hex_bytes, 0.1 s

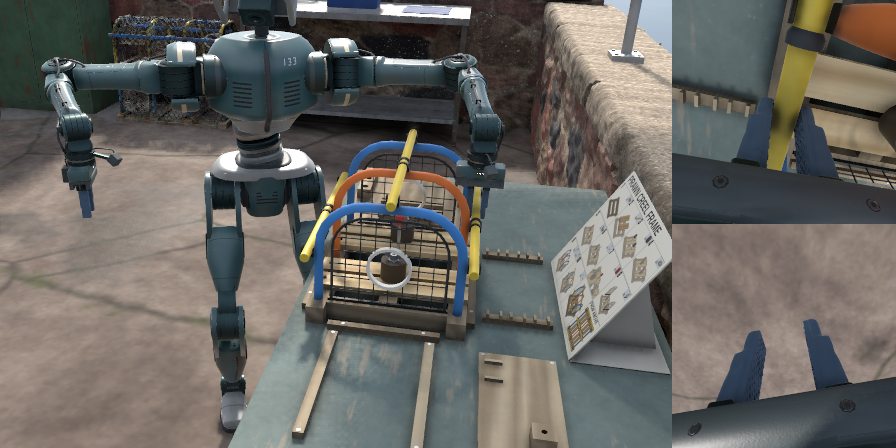R -597 707 1550, 1 100 -2, 16 -2 -99, 34. L 346 677 1502, 0 100 -2, -98 0 19, 20. Base. Camera 826, 1 43 90, 100 -2 0

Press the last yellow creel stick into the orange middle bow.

800800800800800800B137FD8097F8800800800FFF800800800
